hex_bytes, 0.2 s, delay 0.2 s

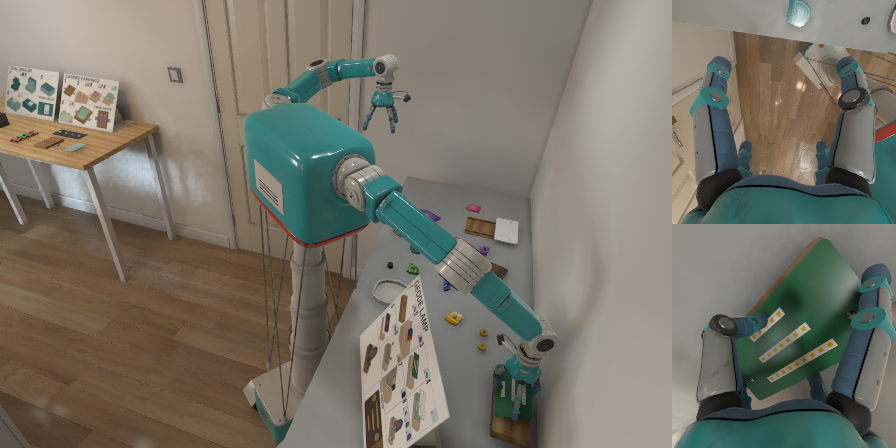R 496 1014 696, -4 100 -3, 94 3 -33, 49, tips 0 -32 123, 89 0 114, 0 30 123, -91 0 113. L 183 619 1560, 0 100 0, 54 0 -84, 126, tips 0 73 123, 73 0 123, 0 -73 123, -73 0 123. Base. Camera 1058, 1 57 82, 100 -2 0

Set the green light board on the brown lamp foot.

7FB7FD8018008008002D68007877F58328007E08008977F7800800800800800800800800800000800800800800800800800800800800800800800800800
